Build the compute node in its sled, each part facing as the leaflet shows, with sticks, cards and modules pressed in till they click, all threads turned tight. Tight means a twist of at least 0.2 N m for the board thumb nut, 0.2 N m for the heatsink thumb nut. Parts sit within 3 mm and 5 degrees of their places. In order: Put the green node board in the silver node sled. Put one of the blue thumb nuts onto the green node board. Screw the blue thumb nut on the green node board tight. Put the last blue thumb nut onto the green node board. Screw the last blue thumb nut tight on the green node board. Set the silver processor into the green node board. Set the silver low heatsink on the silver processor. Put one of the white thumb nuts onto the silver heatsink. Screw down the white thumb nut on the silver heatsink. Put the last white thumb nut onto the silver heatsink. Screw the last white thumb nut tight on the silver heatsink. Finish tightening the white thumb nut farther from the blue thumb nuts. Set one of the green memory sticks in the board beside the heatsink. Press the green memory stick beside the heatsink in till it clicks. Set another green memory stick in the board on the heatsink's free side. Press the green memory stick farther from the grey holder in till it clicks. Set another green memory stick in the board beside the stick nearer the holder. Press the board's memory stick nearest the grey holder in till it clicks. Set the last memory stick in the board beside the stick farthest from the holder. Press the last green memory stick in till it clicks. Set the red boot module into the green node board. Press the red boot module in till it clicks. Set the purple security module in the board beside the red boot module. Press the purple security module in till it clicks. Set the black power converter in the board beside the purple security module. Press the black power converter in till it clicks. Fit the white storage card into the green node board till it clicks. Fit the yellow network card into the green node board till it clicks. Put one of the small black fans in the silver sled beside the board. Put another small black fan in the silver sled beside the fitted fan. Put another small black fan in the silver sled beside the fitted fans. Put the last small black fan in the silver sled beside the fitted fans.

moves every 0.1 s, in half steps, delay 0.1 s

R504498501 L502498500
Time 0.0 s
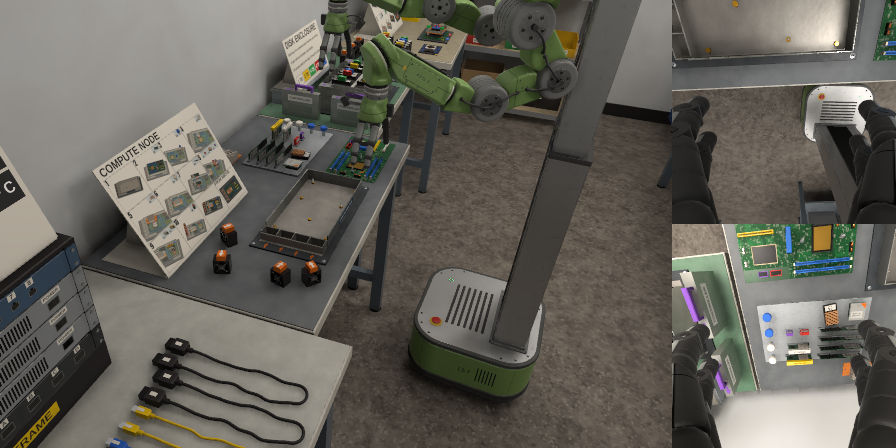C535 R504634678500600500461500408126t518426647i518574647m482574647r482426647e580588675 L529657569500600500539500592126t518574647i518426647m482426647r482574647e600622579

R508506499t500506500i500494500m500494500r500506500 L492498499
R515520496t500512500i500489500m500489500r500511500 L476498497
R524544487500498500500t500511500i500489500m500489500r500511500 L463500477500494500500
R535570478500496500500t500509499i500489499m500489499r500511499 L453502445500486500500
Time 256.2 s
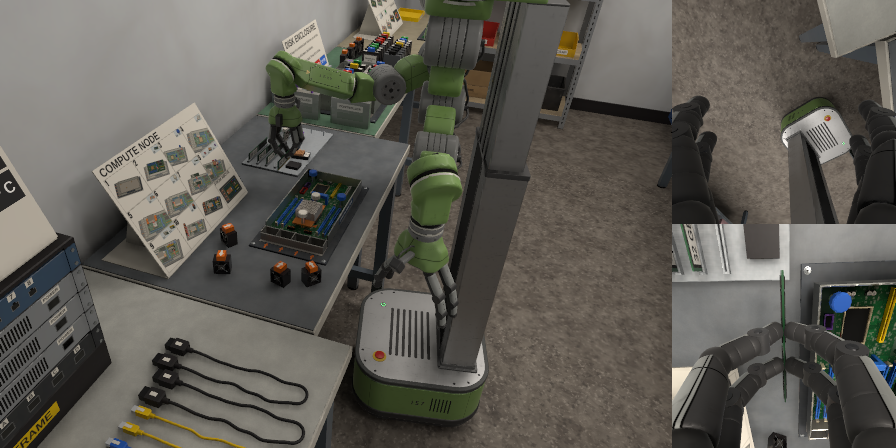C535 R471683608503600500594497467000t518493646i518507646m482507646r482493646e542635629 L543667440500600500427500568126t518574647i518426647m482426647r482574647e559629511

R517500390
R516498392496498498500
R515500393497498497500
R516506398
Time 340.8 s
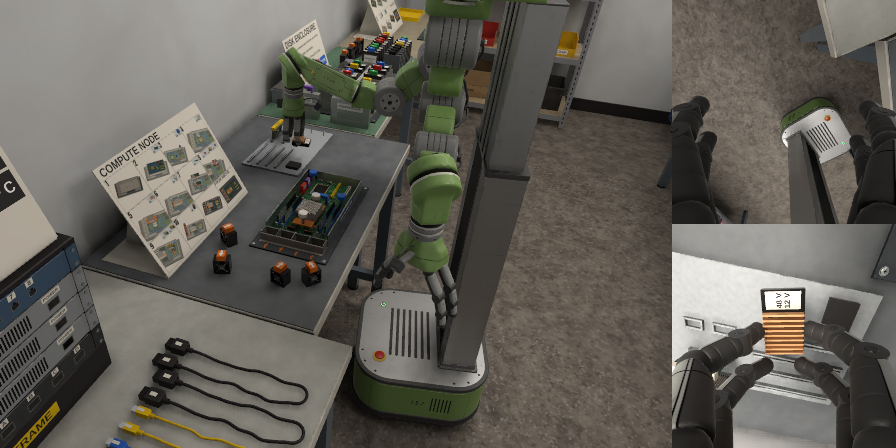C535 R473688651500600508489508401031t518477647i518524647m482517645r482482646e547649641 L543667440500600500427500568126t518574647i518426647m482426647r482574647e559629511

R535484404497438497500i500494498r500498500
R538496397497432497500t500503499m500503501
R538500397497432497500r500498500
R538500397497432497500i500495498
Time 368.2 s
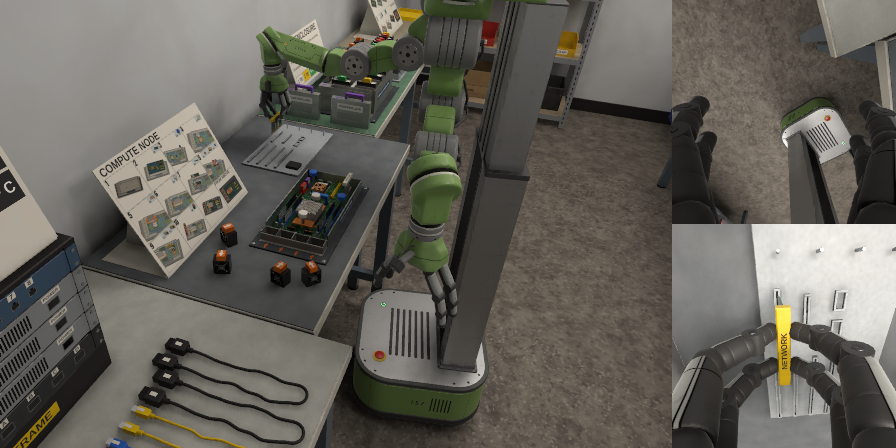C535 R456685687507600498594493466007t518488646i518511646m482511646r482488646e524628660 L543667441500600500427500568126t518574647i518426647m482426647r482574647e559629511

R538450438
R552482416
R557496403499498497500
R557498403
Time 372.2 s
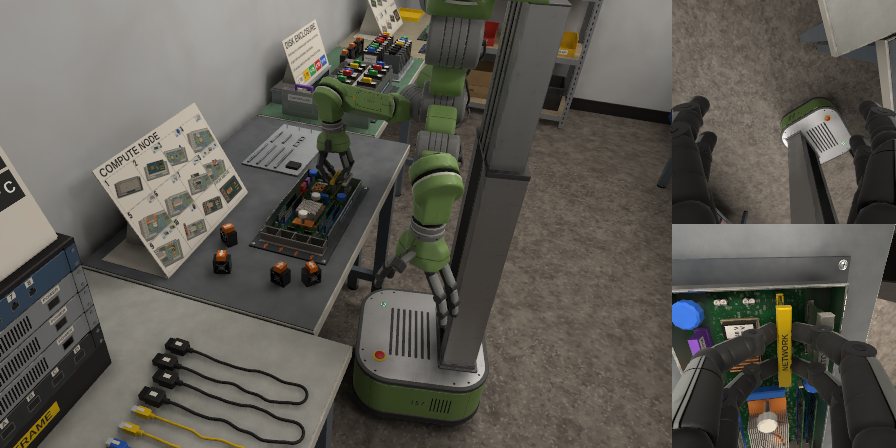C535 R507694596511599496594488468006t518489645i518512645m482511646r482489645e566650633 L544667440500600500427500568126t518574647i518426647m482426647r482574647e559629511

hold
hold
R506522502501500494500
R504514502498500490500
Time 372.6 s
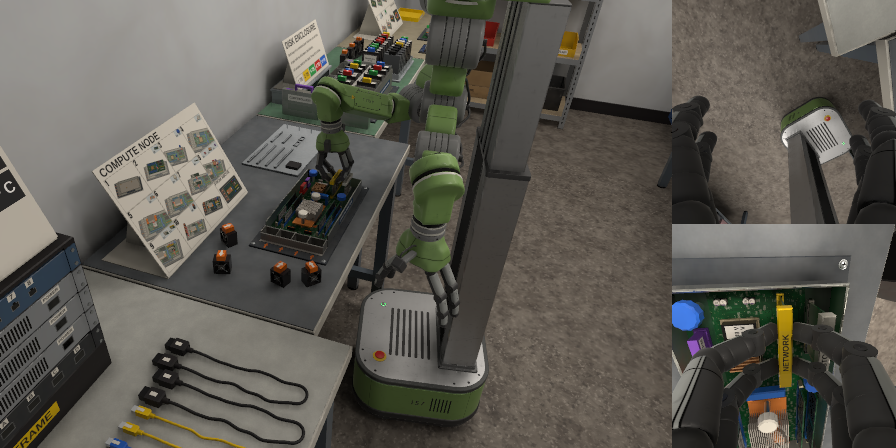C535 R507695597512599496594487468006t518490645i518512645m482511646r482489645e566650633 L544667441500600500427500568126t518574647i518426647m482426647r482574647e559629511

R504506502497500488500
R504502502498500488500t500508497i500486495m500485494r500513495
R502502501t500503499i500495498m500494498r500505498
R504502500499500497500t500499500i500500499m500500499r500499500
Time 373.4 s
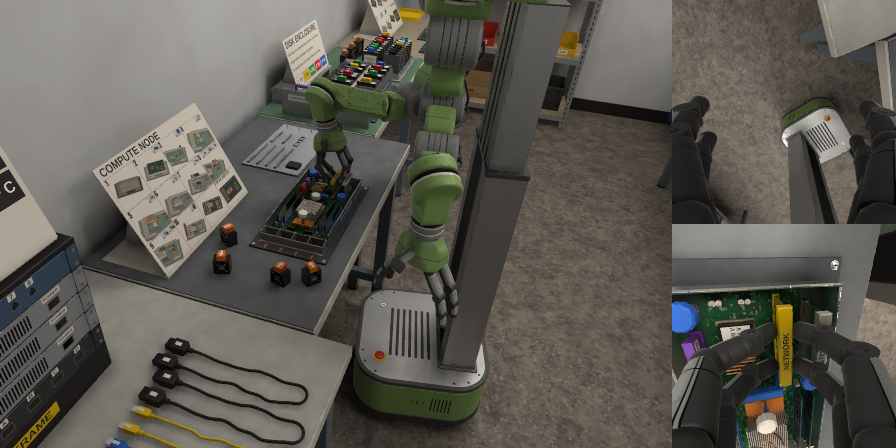C535 R507694596520598494593479469011t518488645i518514646m482514647r482487645e563648632 L543667440500600500427500568126t518574647i518426647m482426647r482574647e559629511

Rt500499499
Ri500499499
hold
hold
hold
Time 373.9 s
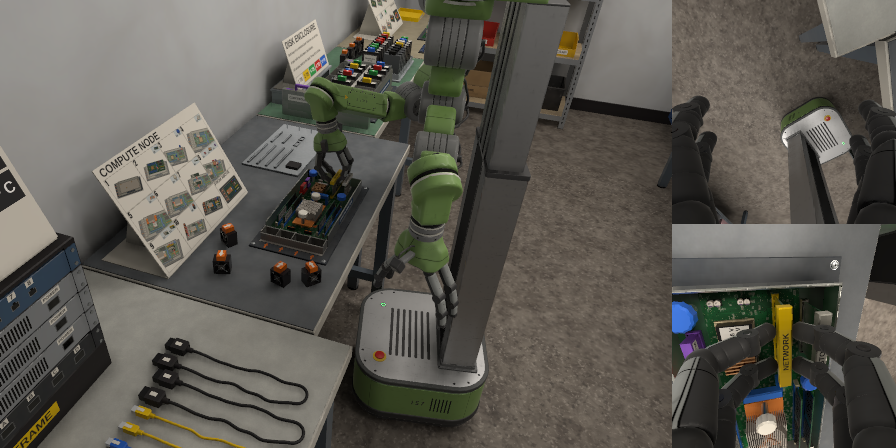C535 R507694596520598494593479469013t518486645i518514645m482514646r482486645e563648633 L543667440500600500427500568126t518574647i518426647m482426647r482574647e559629511

Rt500499500i500501500m500502499r500498499
hold
Rm500502500r500498500
Rt500499501i500501501m500503501
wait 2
Rm500503500
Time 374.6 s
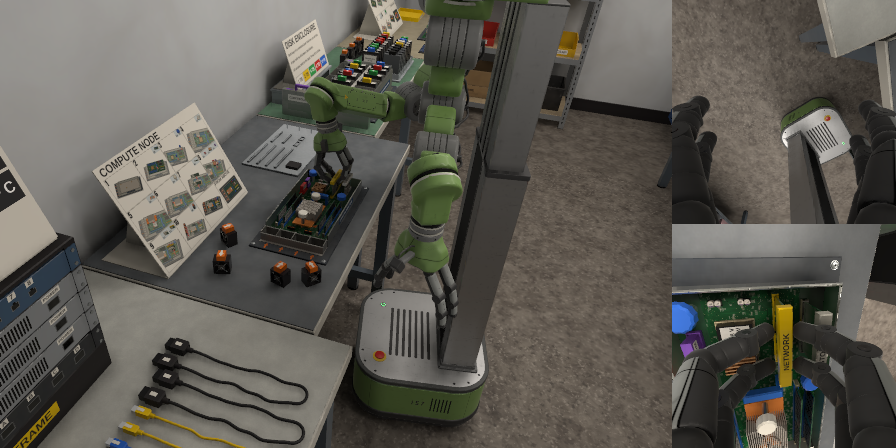C535 R507694596520598494593479469016t518484645i518516646m482516646r482484645e563648633 L543667440500600500427500568126t518574647i518426647m482426647r482574647e559629511

R503492503
R503480503m500504500
R502472501t500499500i500501500m500502500
R502470501t500498500i500502500r500499501
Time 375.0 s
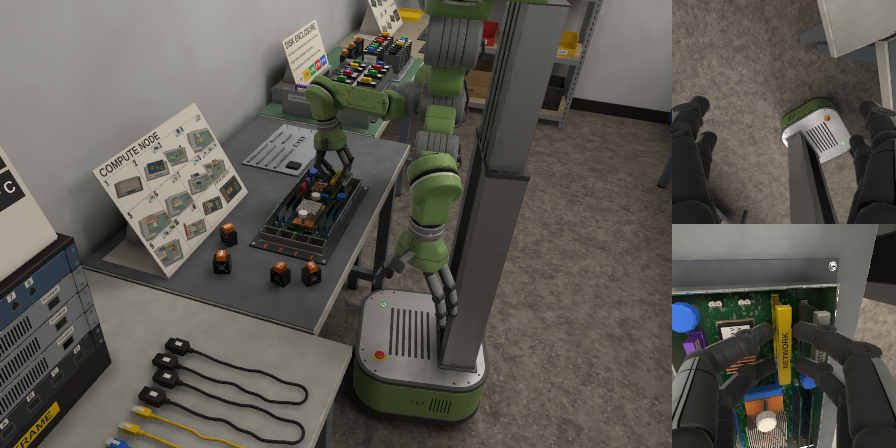C535 R507692597520598494593479469016t518484646i518516646m482519646r482484645e564647633 L543667440500600500427500568126t518574647i518426647m482426647r482574647e559629511

R502476501t500497501i500503501r500498502
R502488501
Rr500498501
Rr500499500
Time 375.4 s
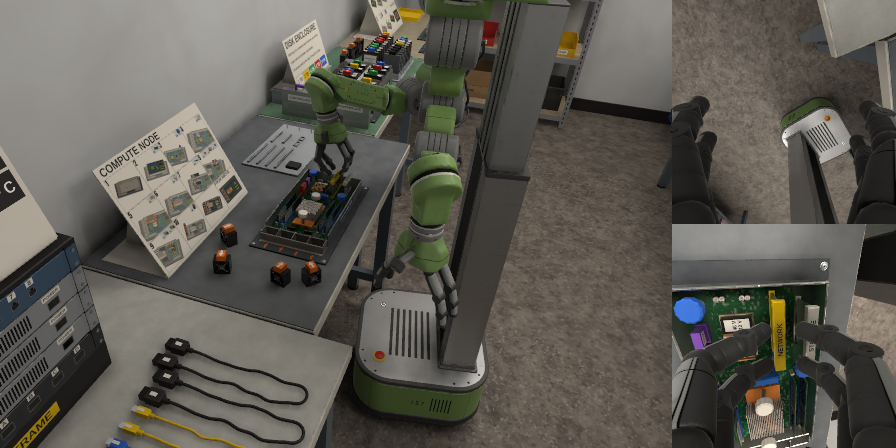C535 R508688596520598494593479469021t518481646i518518647m482520646r482482647e563643632 L543667440500600500427500568126t518574647i518426647m482426647r482574647e559629511

hold
R493498501499496502500t500494500i500506500m500505501r500494500
R478494499498488504500
R451492496497474507500i500506500
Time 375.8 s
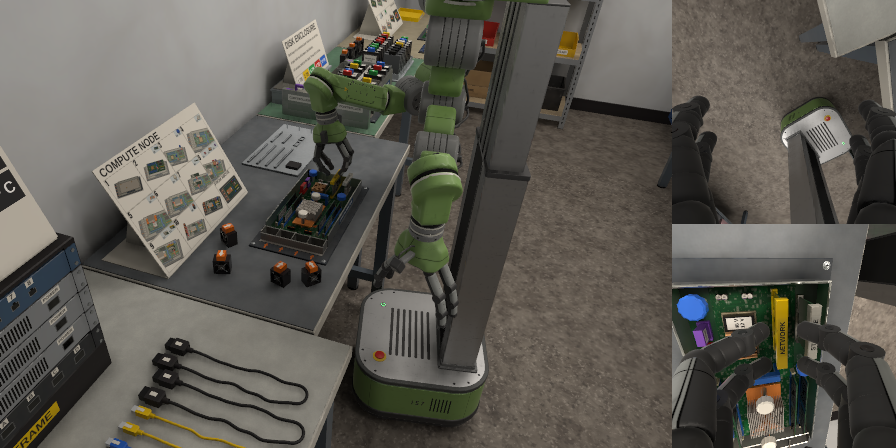C535 R506687596519598494593480471027t518478647i518521647m482521647r482479647e563643632 L543667440500600500427500568126t518574647i518426647m482426647r482574647e559629511

R420494494495460511500i500503500
R401496492494450513500
R394496489496444514500
R392496488497442516500
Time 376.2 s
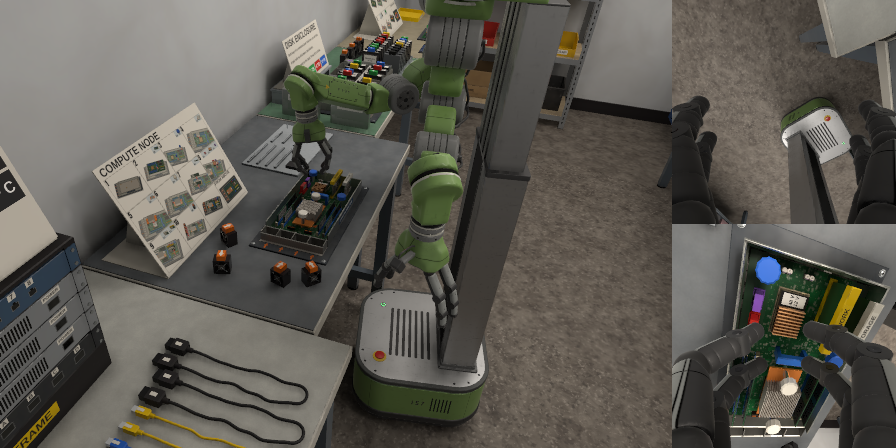C535 R488687595514599496599486502034t518475646i518525647m482524647r482475647e551641628 L543667440500600500427500568126t518574647i518426647m482426647r482574647e559629511

R393496491497444516500
R395496492498444514500
R397494491498444514500
R412494492499452513500
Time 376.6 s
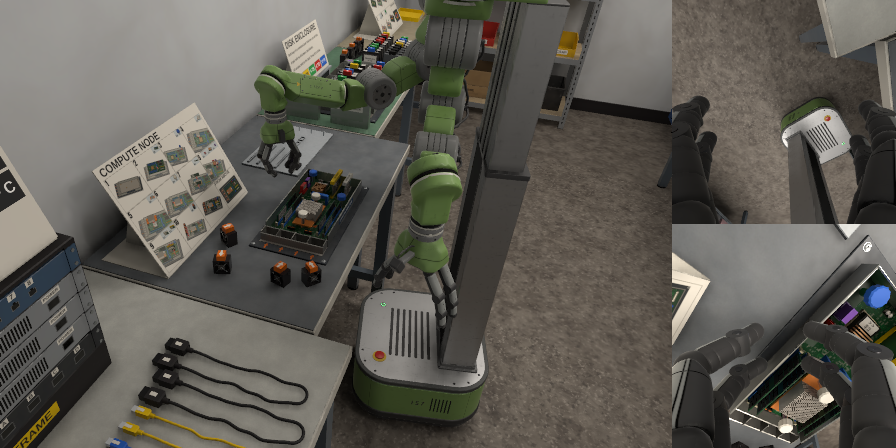C535 R464686592506600499590495544034t518475646i518525647m482524647r482475647e534635621 L543667440500600500427500568126t518574647i518426647m482426647r482574647e559629512

R437496495500466511500
R466498498501482509500
R489498500
R502498501499498502500
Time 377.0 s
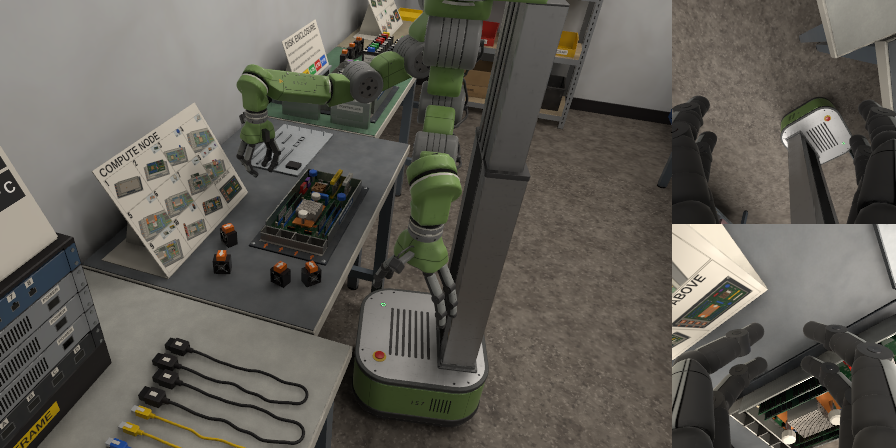C535 R452686591500600500578499562034t518475646i518525647m482524647r482475647e524629618 L543667440500600500427500568126t518574647i518426647m482426647r482574647e559629512

R504498502
hold
B501502500
B502510500
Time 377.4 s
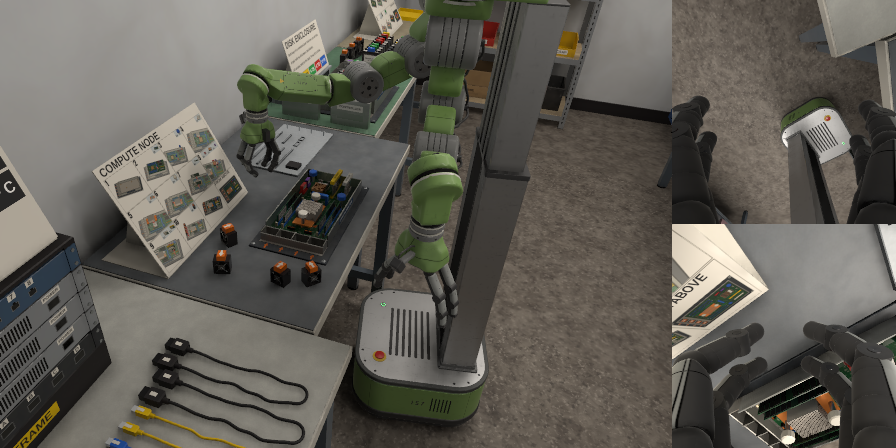C535 R452686591500600500578500562034t518475646i518525647m482524647r482475647e524629618 L543667440500600500427500568126t518574647i518426647m482426647r482574647e559629512

B504520500
B506530500
B508539501
B509546501
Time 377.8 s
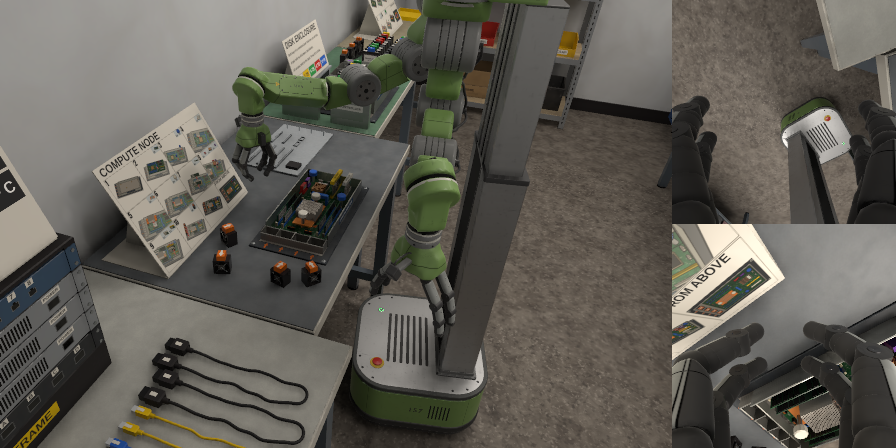C535 R448686579500600499578500562034t518475646i518525647m482524647r482475647e520629606 L540666429500600500427500568126t518574647i518426647m482426647r482574647e555629500

B510550501
B511552500
B511552500
B510549500
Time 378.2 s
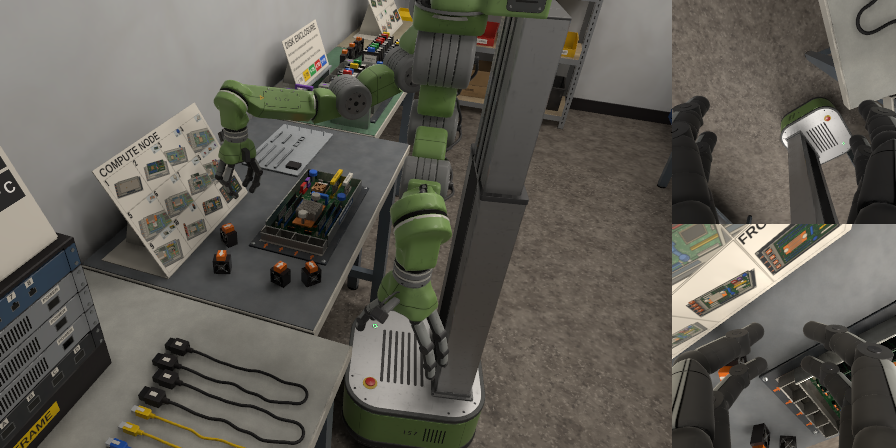C535 R441686559500600500578500563034t518475646i518525647m482524647r482475647e514629590 L533667409500600501427500568126t518574647i518426647m482426647r482574647e549629483

B509544501
B508537501
B506530500
B504520500
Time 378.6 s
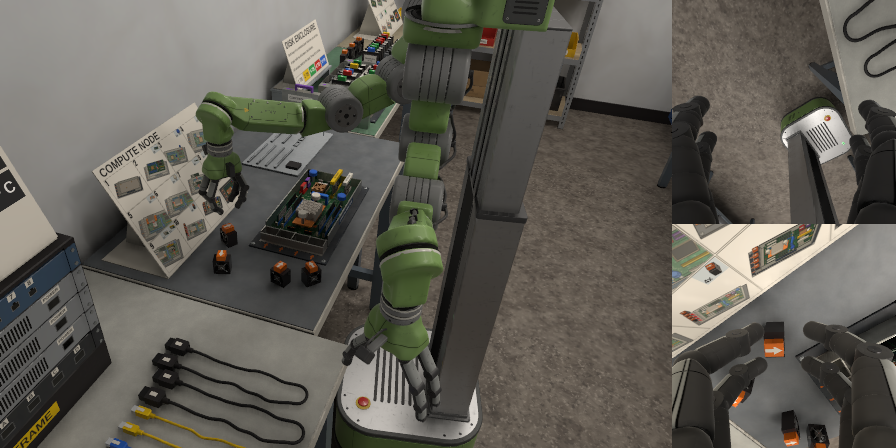C535 R435686541500600500578500563034t518475646i518525647m482524647r482475647e508629571 L527667391500600501426500568126t518574647i518426647m482426647r482574647e543629465

B502510500
hold
hold
hold
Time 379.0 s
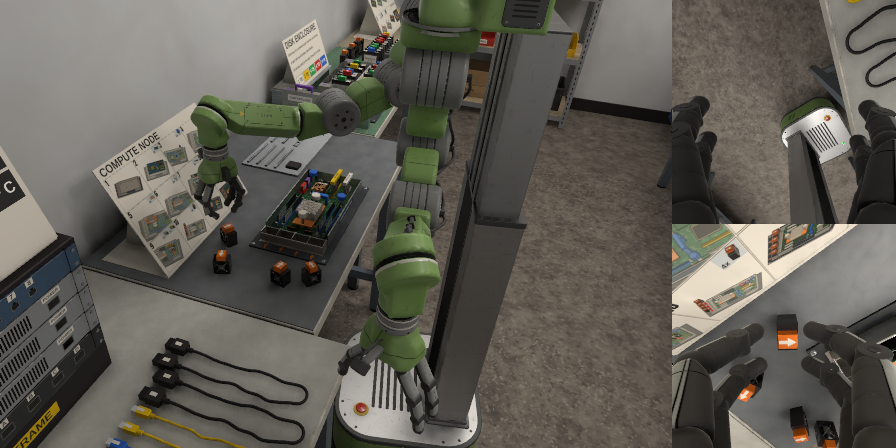C535 R434686538500600500578500563034t518475646i518525647m482524647r482475647e506630566 L526667388500600500426500568126t518574647i518426647m482426647r482574647e541629460

hold
hold
hold
hold
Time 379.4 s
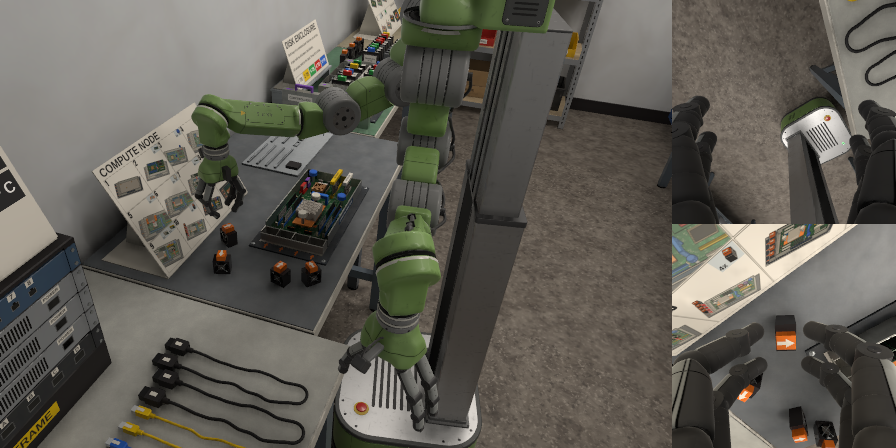C535 R434686538500600500578500563034t518475646i518525647m482524647r482475647e506629566 L526667388500600500426500568126t518574647i518426647m482426647r482574647e541629459

hold
hold
R504510506
R502524505
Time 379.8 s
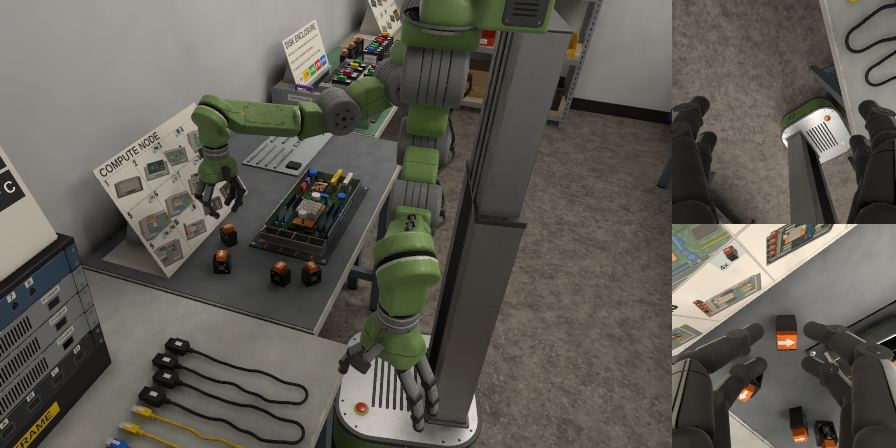C535 R434686538500600500578500563034t518475646i518525647m482524647r482475647e506629566 L526667388500600500426500568126t518574647i518426647m482426647r482574647e541629459

R502530505
R502526505
R503516503
R503504503
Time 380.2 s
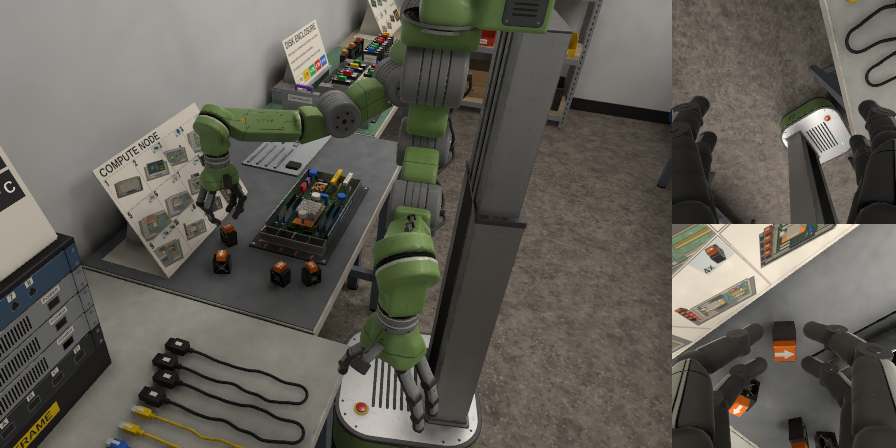C535 R434692538500600500578500563034t518475646i518525647m482524647r482475647e506631566 L526667388500600500426500568126t518574647i518426647m482426647r482574647e541629459

hold
hold
hold
hold
R504510502
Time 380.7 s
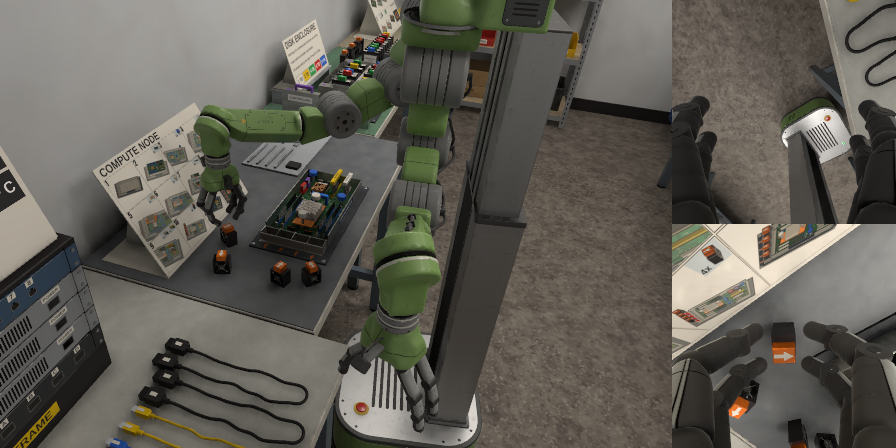C535 R434692539500600500578500563034t518475646i518525647m482524647r482475647e507632566 L526667388500600500426500568126t518574647i518426647m482426647r482574647e541629459

R504522500
R504524500
R502522501
R502514501
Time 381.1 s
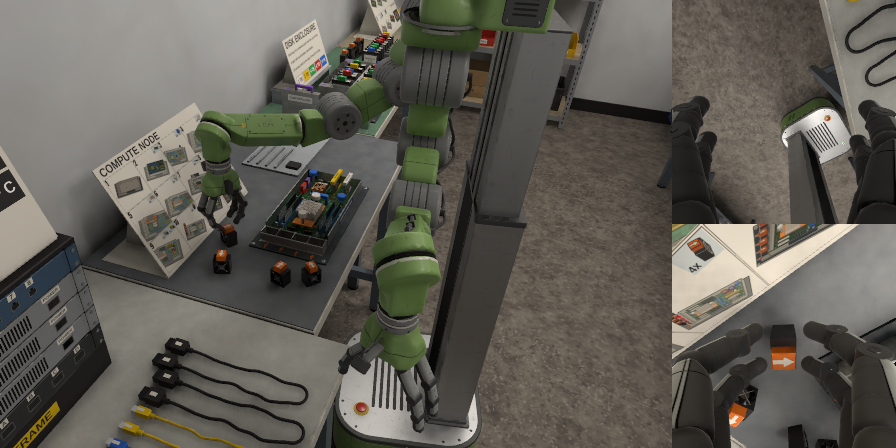C535 R435697538500600500578500563034t518475646i518525647m482524647r482475647e507633566 L526667388500600500426500568126t518574647i518426647m482426647r482574647e541629459

hold
hold
hold
R503498503t500502500i500497500m500496500r500503500
Rt500505500i500495500m500494500r500506500
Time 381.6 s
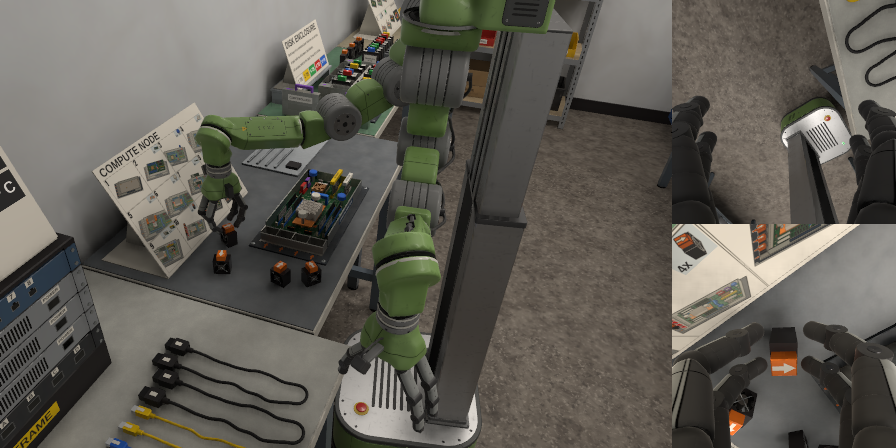C535 R435698538500600500578500563034t518475646i518525647m482524647r482475647e507633566 L526667388500600500426500568126t518574647i518426647m482426647r482574647e541629459

Ri500495500
Rt500505500i500495500m500496500r500505500
R502498501t500504499i500494498m500493498r500507498
Rt500513495i500479492m500478491r500522491
